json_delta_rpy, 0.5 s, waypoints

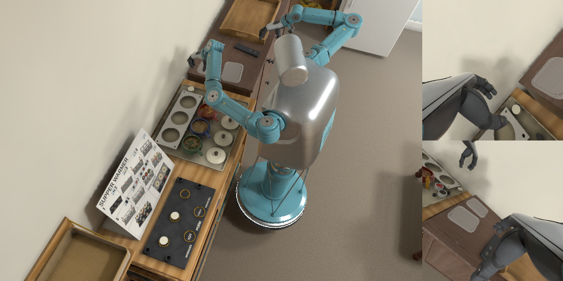R 362 -443 258, -1 0 -100, 99 17 -1, 96, tips 15 -12 123, 21 106 124, 4 106 125. L 618 -78 215, -1 0 -100, -100 -2 1, 51, tips 16 -14 124, 24 -80 125, 7 -80 126. Base. Camera -125 1131 1579, 26 -50 -82, -86 -50 3

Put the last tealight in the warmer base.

{"right": {"position": {"x": -1.7, "y": -0.5, "z": -83.1}, "rotation": {"roll": 0.1, "pitch": -0.1, "yaw": 0.0}, "thumb": {"thumb_x": -0.1, "thumb_y": 0.1, "thumb_z": 0.0}, "index": {"index_x": 0.0, "index_y": -0.1, "index_z": 0.0}}, "left": {"position": {"x": -1.2, "y": 0.5, "z": -81.4}, "rotation": {"roll": 0.1, "pitch": 0.1, "yaw": 0.0}, "thumb": {"thumb_x": 0.1, "thumb_y": 0.0, "thumb_z": 0.0}, "index": {"index_x": 0.0, "index_y": -0.1, "index_z": 0.0}, "middle": {"middle_x": -0.1, "middle_y": -0.5, "middle_z": -0.1}}}
